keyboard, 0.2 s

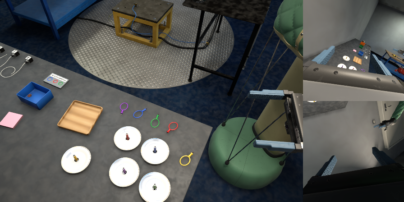R -86 414 883, 2 7 -100, 99 -14 1, 110. L 233 413 290, -99 6 12, 11 -17 98, 110. Camera 887, 0 77 63, 100 0 0

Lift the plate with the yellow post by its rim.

R> a2 f22 s20 i1 q1 j4 L> a29 f21 w5 k2 e1 j3
